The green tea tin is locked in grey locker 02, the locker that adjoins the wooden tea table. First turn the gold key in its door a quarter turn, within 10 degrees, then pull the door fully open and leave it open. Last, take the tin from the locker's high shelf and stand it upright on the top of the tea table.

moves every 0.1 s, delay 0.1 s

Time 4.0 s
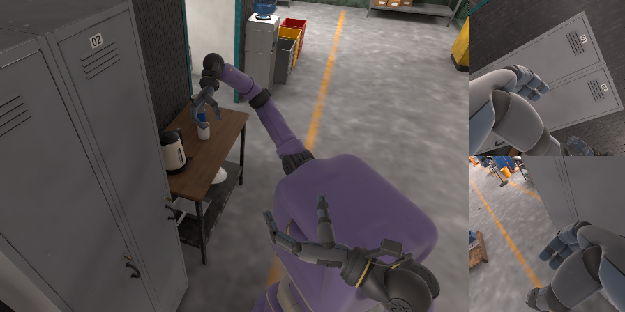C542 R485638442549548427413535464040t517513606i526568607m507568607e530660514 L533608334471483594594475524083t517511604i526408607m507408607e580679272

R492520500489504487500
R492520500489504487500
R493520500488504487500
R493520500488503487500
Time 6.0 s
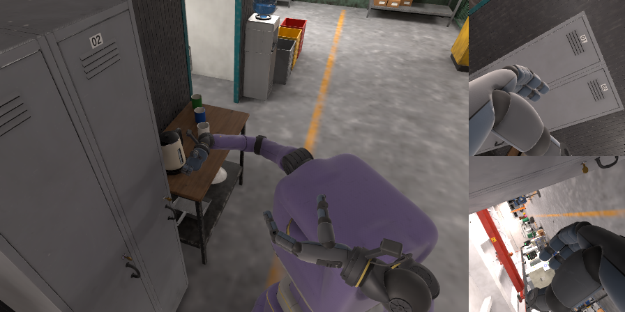C542 R467683442511433427456563436040t517512606i526568607m507568607e538725516 L533608334471483594594475524083t517511604i526408607m507408607e580679272

R497521500489505487500
R497521500489505487500
R498521500489505487500
R498521500489505487500
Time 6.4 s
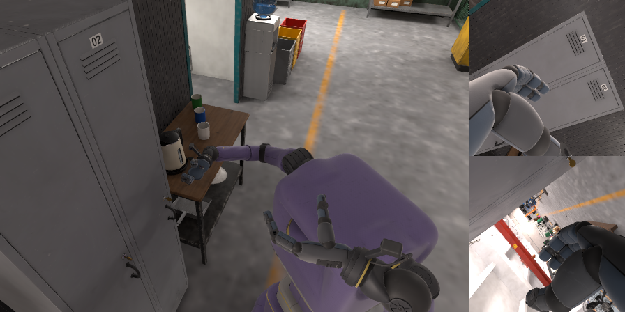C542 R464693442491421439464559428040t517512606i526568607m507568607e545735513 L533608334471483594594475524083t517511604i526408607m507408607e580679272

R497521500489505487500
R497521501489505487500
R498520501489505487500
R498520501489505487500e513512493
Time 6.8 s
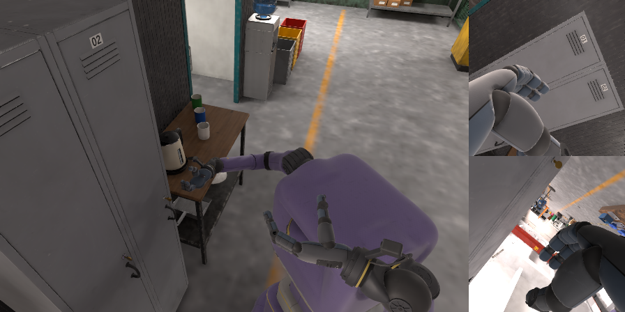C542 R462702443470416455469553421040t517512606i526568607m507568607e551743508 L533608334471483594594475524083t517511604i526408607m507408607e580679272

R498520501489505486500e512511493
R498520501490505486500
R498520502490505487500
R497520502489506487500
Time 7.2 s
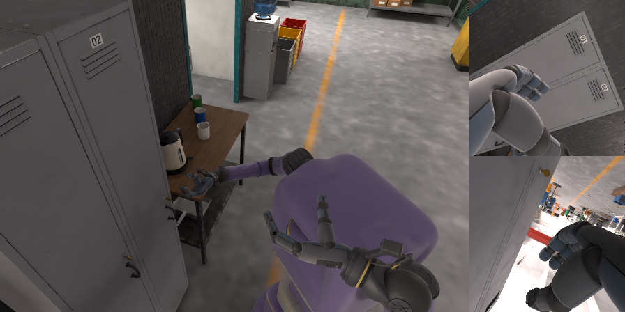C542 R459712444450418472473546415040t517512606i526568607m507568607e557748505 L533608334471483594594475524083t517511604i526408607m507408607e580679272

R497520502489506486500
R498519501490505486500
R498519502489504487500
R497520503489505487500
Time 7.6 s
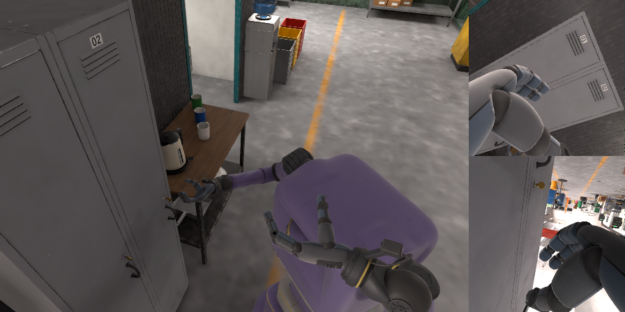C542 R457721445432427490475536410040t517512606i526568607m507568607e562753500 L533608334471483594594475524083t517511604i526408607m507408607e580679272

R497520503489505486500
R498519502489504486500
R498519502490504486500
R497519503489505486500
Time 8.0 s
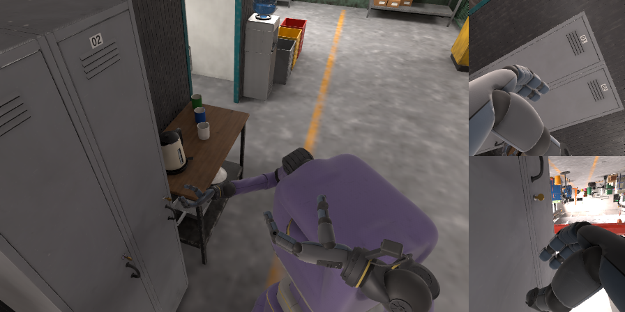C542 R455731447418444506476526407040t517512606i526568607m507568607e565756496 L533608334471483594594475524083t517511604i526408607m507408607e580679272

R497519504489505487500
R498519503489504487500
R498519503489504486500
R498519503489505486500
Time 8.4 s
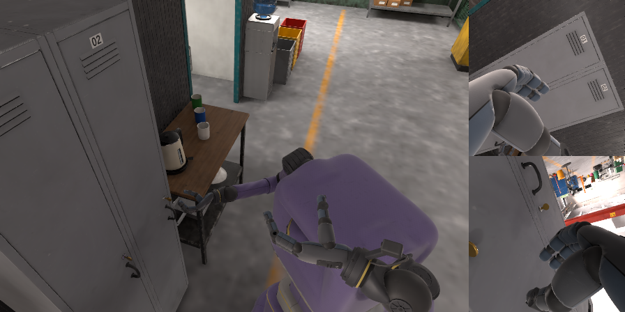C542 R453741448409464519474515405040t517512606i526568607m507568607e567758492 L533608334471483594594475524083t517511604i526408607m507408607e580679272

R498519503489505487500
R499519503489504487500
R500517503490504488500
R500515502491504489500
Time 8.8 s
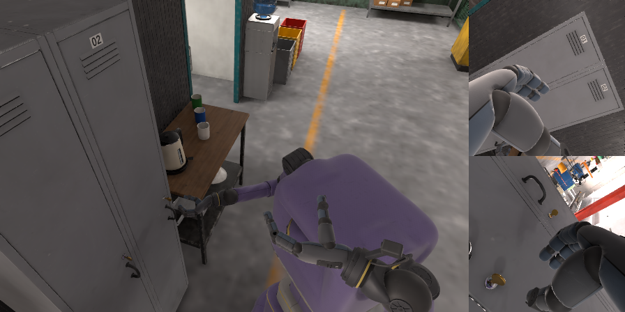C542 R452750450405487530469505405040t517512606i526568607m507568607e568760488 L533608334471483594594475524083t517511604i526408607m507408607e580679272

R501511501493503492500
R501507501496502495500
R501504501497501496500
R501503501497501497500
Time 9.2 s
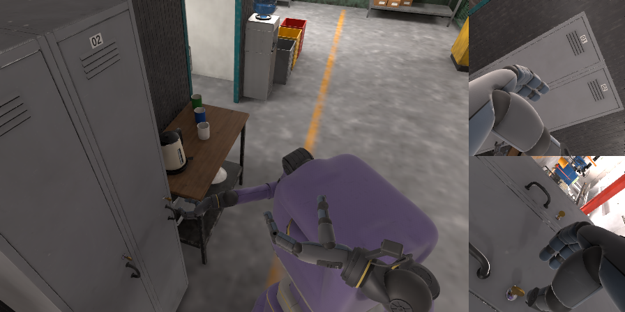C542 R451755450406499533467501406040t517512606i526568607m507568607e568761487 L533608334471483594594475524083t517511604i526408607m507408607e580679272

hold
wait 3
R501498500
R502497500
hold
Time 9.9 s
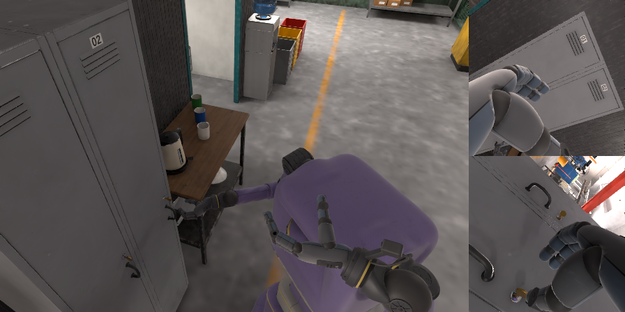C542 R452755450406500534466500406040t517512606i526568607m507568607e568761486 L533608334471483594594475524083t517511604i526408607m507408607e580679272

R501498501
hold
hold
R494497504t500506500i500495500m500495500
R486496508
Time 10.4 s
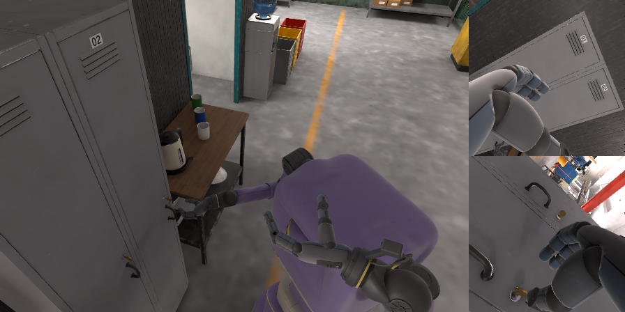C542 R450754451406500534466500406039t517513606i526567607m507567607e567761487 L533608334471483594594475524083t517511604i526408607m507408607e580679272

R480495510i500495500m500495500
R478496511500499500500t500505500i500494500m500494500
R479496510t500505500i500494500m500494500
R482498508i500494500m500494500
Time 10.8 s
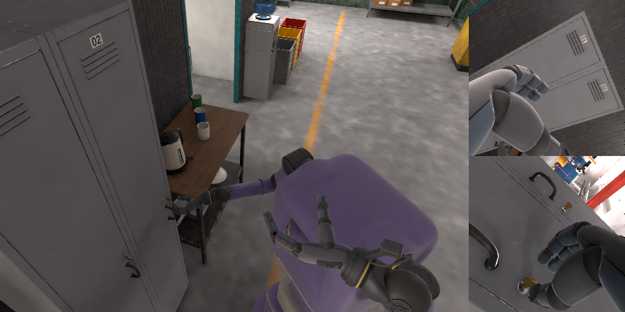C542 R441753455406500533467500406025t517520606i526560607m507560607e558758492 L533608334471483594594475524083t517511604i526408607m507408607e580679272

R485498506t500505500i500494500m500494500
R488498505t500505500i500494500m500494500
R493499503t500505500i500494500m500494500
Rt500505500i500494500m500494500
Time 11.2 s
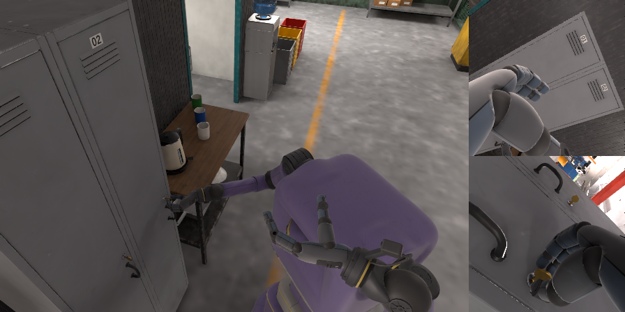C542 R435753457406500533467500406012t517525606i526553607m507553607e552756493 L533608334471483594594475524083t517511604i526408607m507408607e580679272

Rt500506500i500494500m500494500
Rt500506500i500494500m500494500
Rt500506500i500499500m500498500
Rt499506499i500500499m500500499
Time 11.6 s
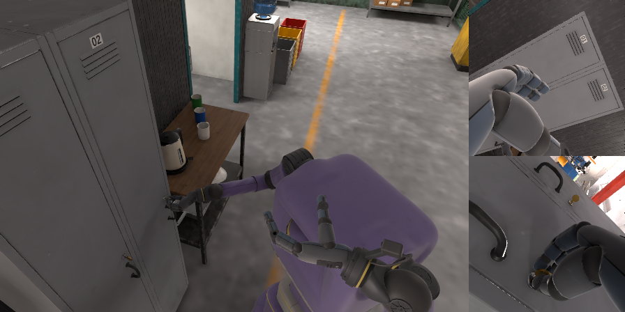C542 R435753457406500533467500406001t517531606i526548608m507548608e552756493 L533608334471483594594475524083t517511604i526408607m507408607e580679272

Rt500504498i500496498m500497498
Rt501512495i500489495m500492497
Rt502520490i500482491m500488495
Rt503524488i500480489m500488494
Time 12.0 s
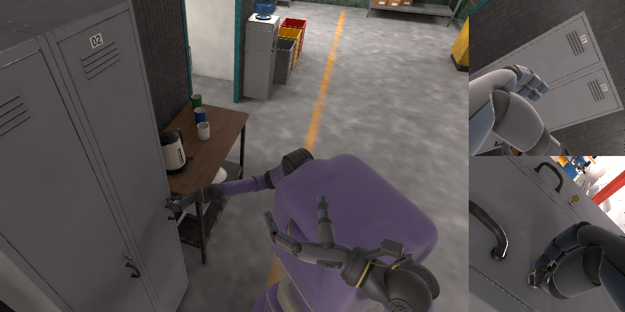C542 R435753457406500533467500406000t517534605i526547607m507547607e552756493 L533608334471483594594475524083t517511604i526408607m507408607e580679272

Rm500489495
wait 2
R503499500500501500500
R505499499500502500500
R507499498500503500500
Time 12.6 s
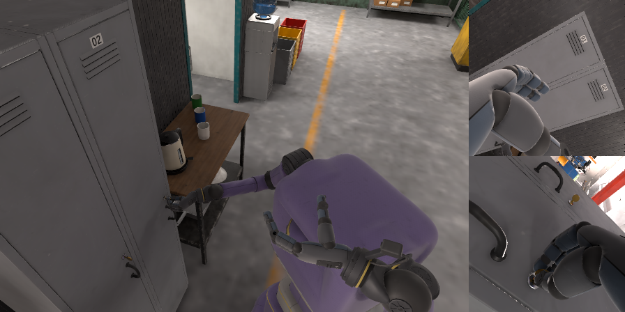C542 R435753457406500534466500406000t517534605i526547607m507547607e553757492 L533608334471483594594475524083t517511604i526408607m507408607e580679272

R508499497500503500500
R508499497500503500500
R509499496500503500500
R510499495500503500500
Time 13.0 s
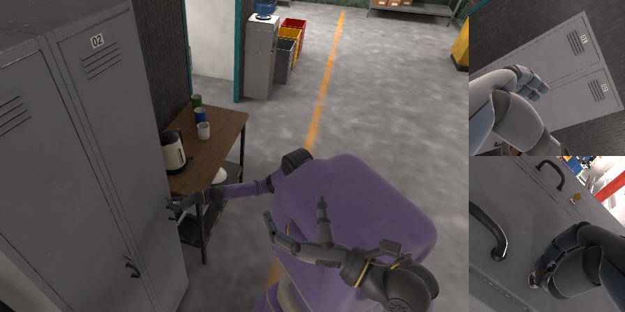C542 R437753456408500538462500408000t517534605i526547607m507547607e555760487 L532608334471483594594475524083t517511604i526408607m507408607e580679272

R511499495500503500500
R510498495500503500500e508508483
R509498496500503500500
R507499497
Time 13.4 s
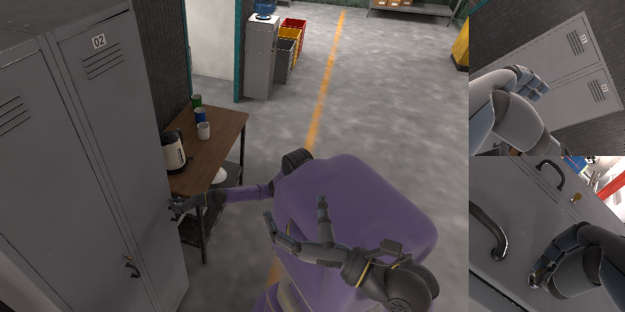C542 R439753455409500542458500409000t517534605i526547607m507547607e558763482 L533608334471483594594475524083t517511604i526408607m507408607e580679272

hold
hold
hold
R503498500493500503500
R503498499485501507500
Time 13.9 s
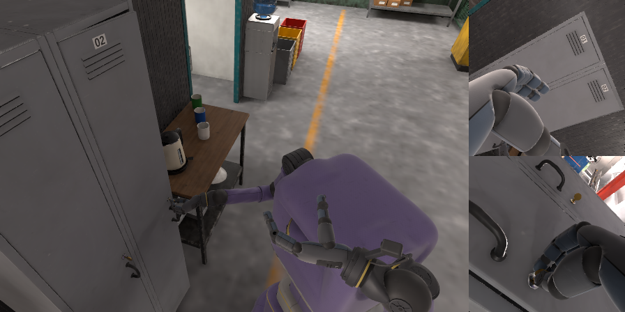C542 R440753455410500543457499410000t517534605i526547607m507547607e559764480 L533608334471483594594475524083t517511604i526408607m507408607e580679272

R503499499476501511500
R503499499470500515500
R503498499465500517500
R503498499461501519500
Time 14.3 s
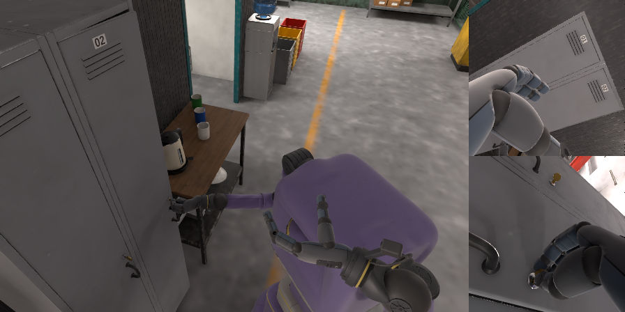C542 R440753455410500543461458418000t517534605i526547607m507547607e562768465 L533608334471483594594475524083t517511604i526408607m507408607e580679272

R503498499459501520500
R503498499460500519500
R503498499464500517500e488499477
R503498499468501516500e487499488
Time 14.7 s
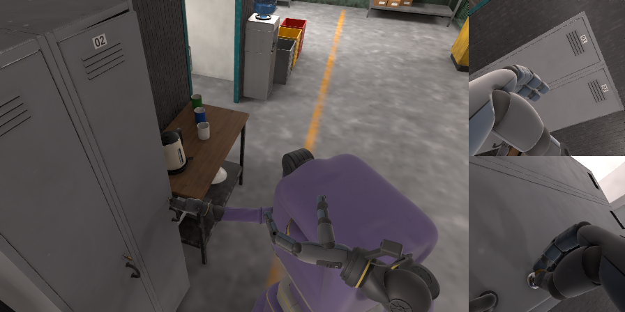C542 R440753455409500542483408464000t517534605i526546607m507546607e559769450 L533608334471483594594475524083t517511604i526408607m507408607e580679272

R502498499472501513500e488499491
R502498499477501511500e489498493
R503499499483500508500
R503499499489500505500
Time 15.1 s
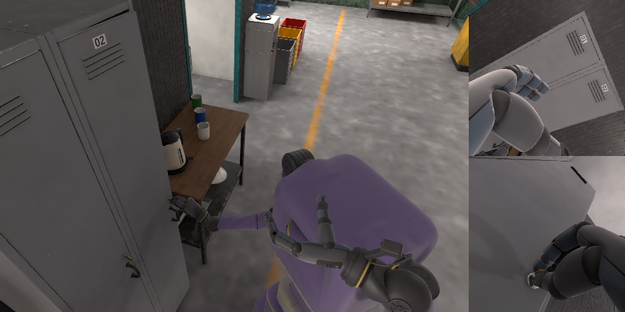C542 R440753455410500543498400495000t517534605i526546607m507546607e554768448 L533608334471483594594475524083t517511604i526408607m507408607e580679272

R503499499494500503500
hold
R502499499499500500500
hold
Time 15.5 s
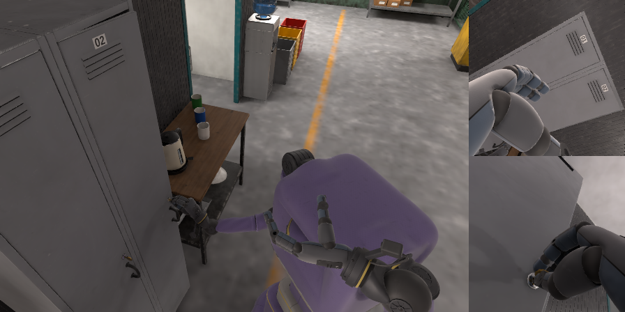C542 R440753455410500543502400503000t517534605i526546607m507547607e553768446 L533608334471483594594475524083t517511604i526408607m507408607e580679272

Rt503518492i500486492m500492496
Rt501506498i500495498m500497499
R502498500t500499500i500501500m500501500
Rt500497500i500503500m500503500
R502498500t500496500i500505500m500505500
Rt500483500i500517499m500516499
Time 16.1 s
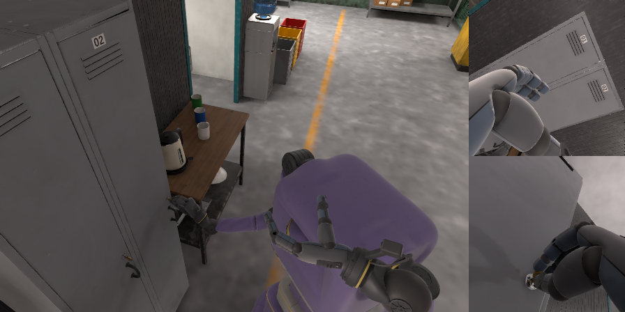C542 R440753455410500543501400503002t517531605i526549607m507549607e553768446 L533608334471483594594475524083t517511604i526408607m507408607e580679272

Rt500481500i500517500m500514500
Rt500486500m500513499
R502498500t500494500i500506500
R509498497e506501503
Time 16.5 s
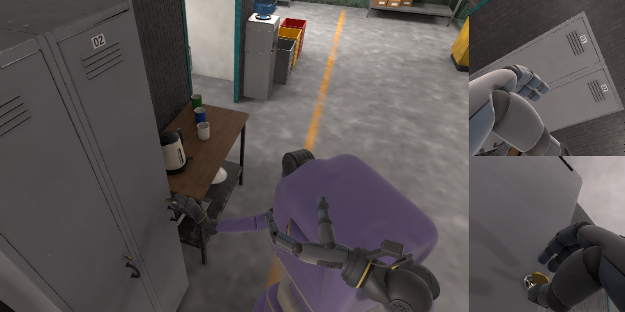C542 R440753455410500543502400503036t517514606i526565607m507565607e554768446 L533608334471483594594475524083t517511604i526408607m507408607e580679272

R517499493e513502506
R523500491502500499500e519503508
R523501490504499497500e522503511
R516504494507497494500e517501519
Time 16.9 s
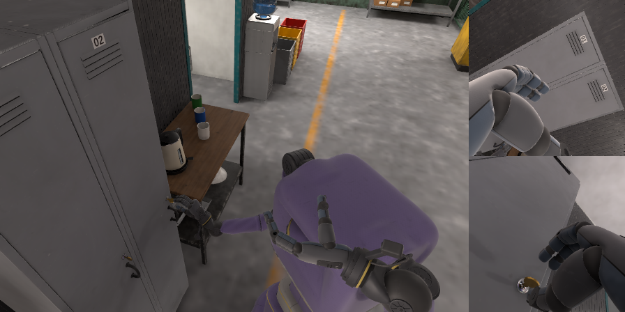C542 R448753451410501543500400501037t517514606i526566607m507566607e562769450 L533608334471483594594475524083t517511604i526408607m507408607e580679272

R507506498511495492500e511500526
R503507501513494490500e507499529
R501508502513494490500e506497529
R501507502512495490500e504496527
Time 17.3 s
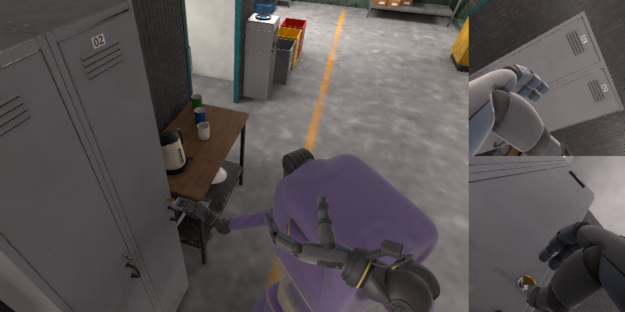C542 R450757450407507536486403482037t517514606i526566607m507566607e566769462 L533608334471483594594475524083t517511604i526408607m507408607e580679272

R501507501512495490500
R501507501512494490500
R501507502513494489500
R501507501513495490500
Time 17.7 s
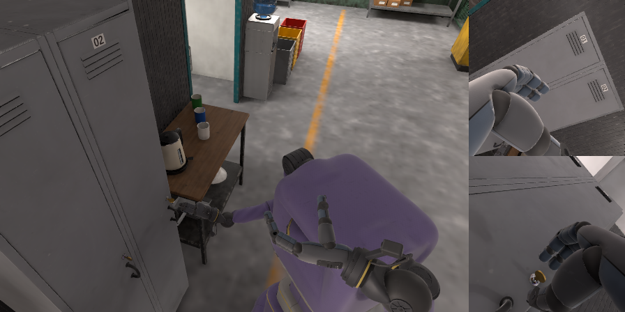C542 R450760450406515531475410465037t517514606i526566607m507566607e569767470 L533608334471483594594475524083t517511604i526408607m507408607e580679272

R501507501512495490500
R500507502512495490500
R500507502513494490500
R501507501513494490500
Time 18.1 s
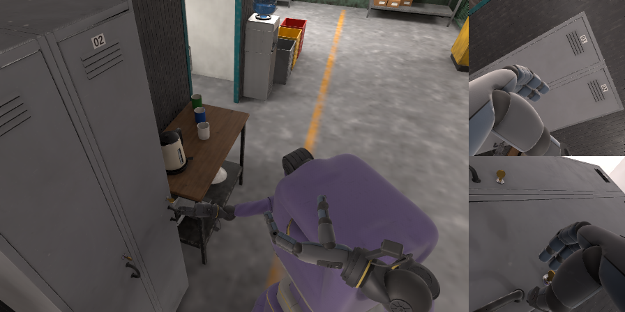C542 R450764451407524527465424446037t517514606i526566607m507566607e571766473 L533608334471483594594475524083t517511604i526408607m507408607e580679272

R501507501512495489500
R500507501512495489500
R500506500512495490500
R500506501512495490500
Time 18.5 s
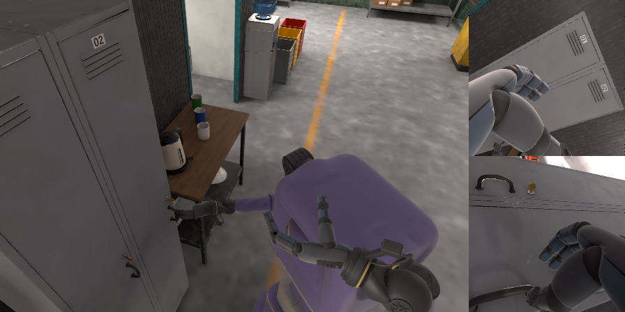C542 R450769451410535525458445428037t517514606i526566607m507566607e571766472 L533608334471483594594475524083t517511604i526408607m507408607e580679272

R501507501512494490500
R501507501513494490500
R500507501513495490500
R498507501512495489500
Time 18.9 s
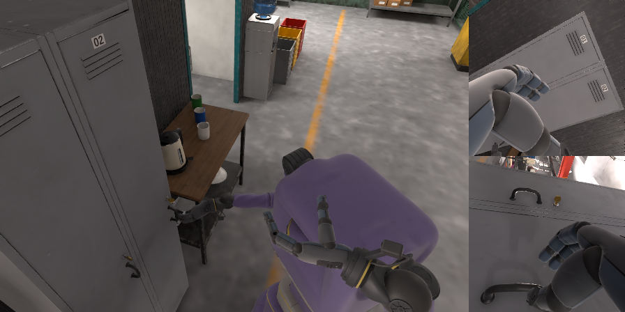C542 R450772451413542525458464417037t517514606i526566607m507566607e568766473 L533608334471483594594475524083t517511604i526408607m507408607e580679272

R496508502512495489500
R493508504511495491500
R490508505510496492500
R487507506508497493500
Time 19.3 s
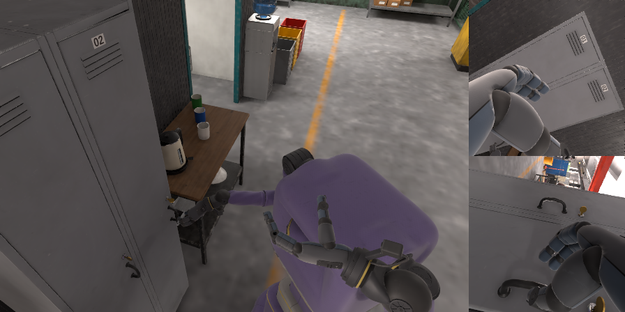C542 R447776452418550528461486409037t517514606i526566607m507566607e561765476 L533608334471483594594475524083t517511604i526408607m507408607e580679272

R486506507506497495500
R486505506505497496500
R488504505505498496500
R494502503
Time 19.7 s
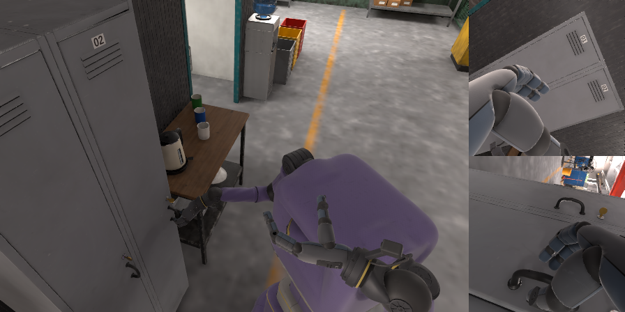C542 R440780454421554529464498407037t517514606i526566607m507566607e552763480 L533608334471483594594475524083t517511604i526408607m507408607e580679272

hold
hold
hold
R498500501t500506500i500495500m500495500
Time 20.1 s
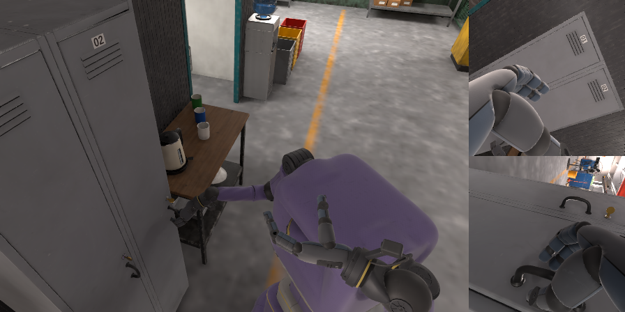C542 R439780455422555530464500407037t517514606i526566607m507566607e551762480 L533608334471483594594475524083t517511604i526408607m507408607e580679272

R496502502
R495502503t500506500i500495500m500495500
R495502503t500505500i500495500m500495500
Rt500504500i500495500m500495500
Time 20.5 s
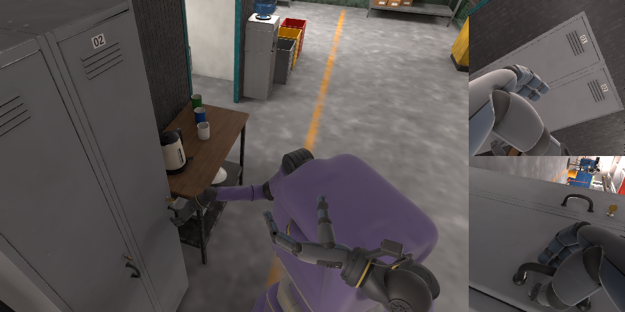C542 R437782456422555530464500407025t517520606i526561607m507561607e549762480 L533608334471483594594475524083t517511604i526408607m507408607e580679272

Rt500504500i500495500m500495500
R501499500t500504500i500495500m500495500
Rt500504500i500495500m500495500
Rt500505500i500495500m500495500
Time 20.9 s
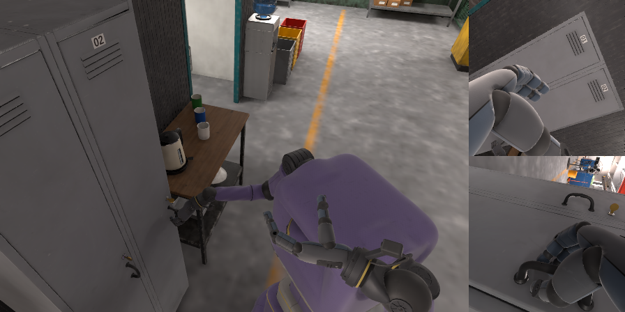C542 R437782456422555530464500407013t517525606i526554607m507554607e549762480 L533608334471483594594475524083t517511604i526408607m507408607e580679272

Rt500505500i500495500m500495500
Rt500505500i500495500m500495500
Rt500505500i500495500m500495500
Rt500505500i500495500m500495500
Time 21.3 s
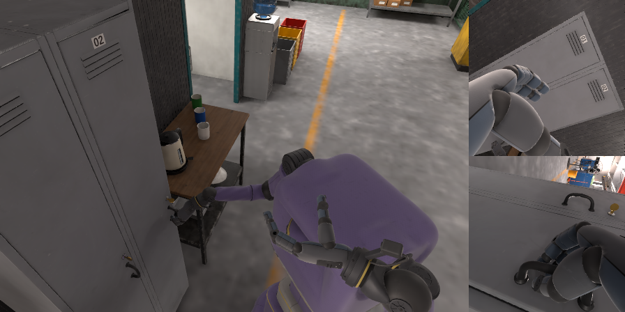C542 R437782456422555530464500407003t517530606i526549607m507549607e549762480 L533608334471483594594475524083t517511604i526408607m507408607e580679272

Rt500505500i500495500m500495500
Rt500502499i500499499m500499499
Rt500507497i500496497m500498498
Rt501513494i500492495m500496497
Rt501513495i500490495
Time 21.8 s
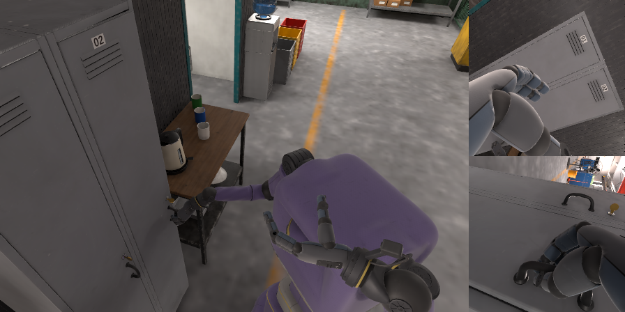C542 R437782456422555530464500407000t517535605i526546606m507546606e549762480 L533608334471483594594475524083t517511604i526408607m507408607e580679272

Rt501513495i500489495m500495498
Rt502514494i500488493m500494497
R503498499t502517492i500485492m500493497
R507496497t503519490i500484490m500492496
R511494494500501500500
R513494493
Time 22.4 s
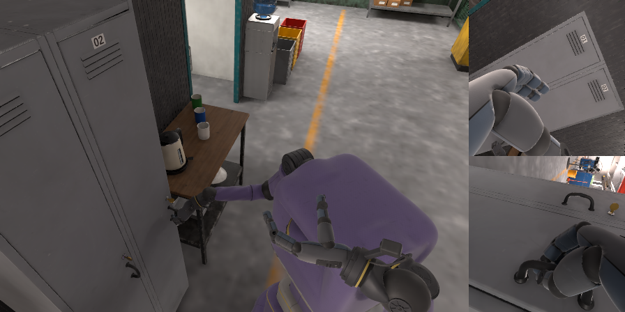C542 R437782456422554530464500407000t517538603i526545606m507545606e551762480 L532608334471483594594475524083t517511604i526408607m507408607e580679272

R514494492500502500500t502518491
R516497489500503500500i500485491
R518498486500504500500t503518491
R520498483501505499500
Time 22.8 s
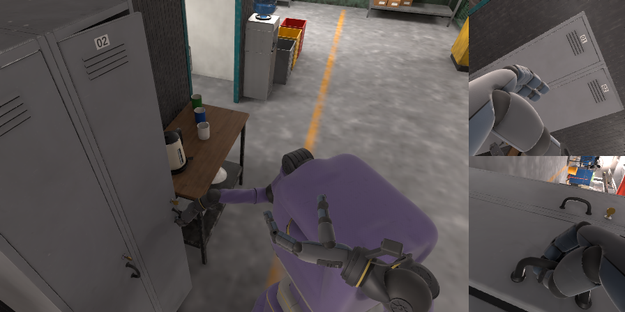C542 R443781452423554533461499408000t517539603i526544605m507544605e556765474 L533608334471483594594475524083t517511604i526408607m507408607e580679272

R522498479501506499500e518507479
R524498474500507500500e519506480
R526499469500508501500i500485491e520506475
R524498465500509500500e517505473
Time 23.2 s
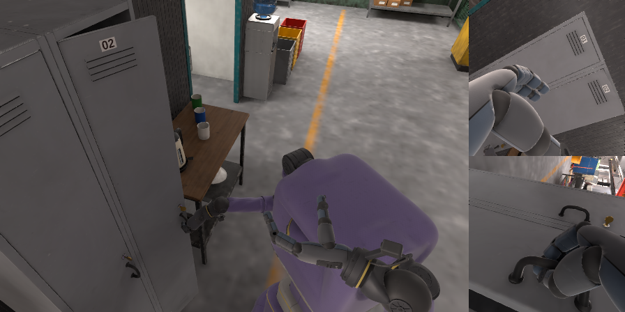C542 R453781442427555540452500412000t517540603i526544605m507544605e565768464 L533608334471483594594475524083t517511604i526408607m507408607e580679272

R522498463500509500500t503518490e512503474
R519498462500508500500e507502475
R516498460500508500500e501501476
R513499459500509500500i500485491e494500477
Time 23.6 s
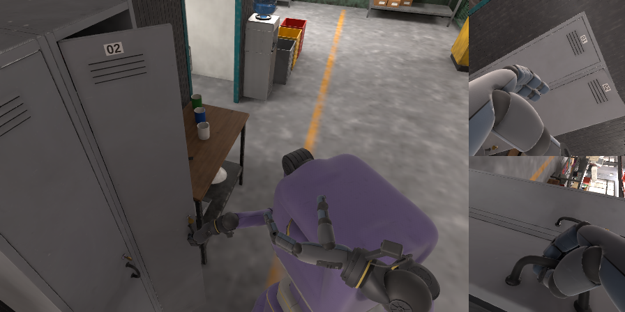C542 R462781423433555551439500421000t517540603i526544605m507544605e569769453 L533608334471483594594475524083t517511604i526408607m507408607e580679272

R510499458500508500500t503518491e487499478
R506499457500508500500e479498479
R503499456500508500500e472497480
R500498456500508500500m500492496e465495479
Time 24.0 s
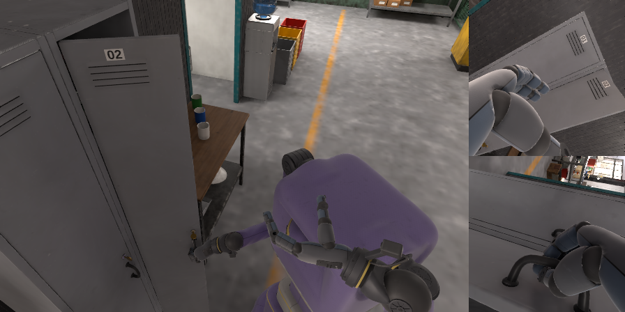C542 R464781407440554558430499429000t517540603i526544606m507544606e561768443 L533608334471483594594475524083t517511604i526408607m507408607e580679272

R496499457500508499500t502516492i500486492m500493497e460491477
R493499457500508499500t501508496i500491495m500496498e457486474
R490499458500508500500t500501499i500496498m500499499e456481471
R487499461500507500500t499495501i500499500m500501500e458478469
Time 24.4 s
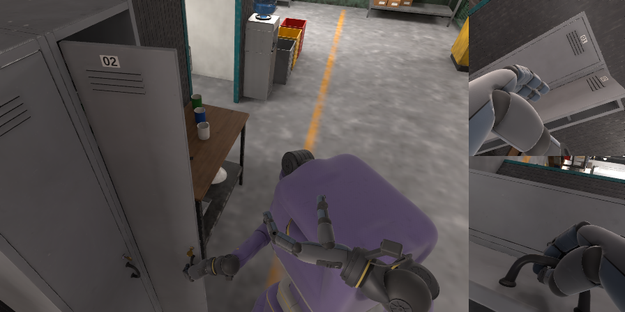C542 R460781389448554566421499439000t517540603i526545606m507545606e543763433 L533608334471483594594475524083t517511604i526408607m507408607e580679272

R486499466500507499500i500499500e463475469
R486499471500506499500e469473470
R487499476500505499500e475473473
R490499482499503499500t501509497i500491496m500495498e480476478
